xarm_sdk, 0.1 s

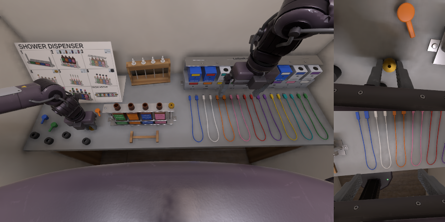R 414 -252 268, 0 0 -100, 0 -100 0, 110. L 398 364 18, 0 0 -100, 5 -100 0, 25. Base. Camera 120 0 679, 48 -1 -88, -1 -100 0
right.set_servo_cartesian([413.8, -252.2, 268.1, -180.0, 0.1, 0.0])
right.set_gripper_position(850)
left.set_servo_cartesian([397.9, 363.8, 18.2, 179.8, 0.1, 2.9])
left.set_gripper_position(195)
base.move(0.0, 0.0, 0.0)

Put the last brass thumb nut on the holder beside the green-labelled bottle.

right.set_servo_cartesian([414.2, -252.2, 267.9, -179.9, 0.1, 0.0])
left.set_servo_cartesian([399.0, 362.3, 33.3, 179.7, 0.2, 3.4])
left.set_gripper_position(136)
base.move(0.0, 0.2, 0.0)
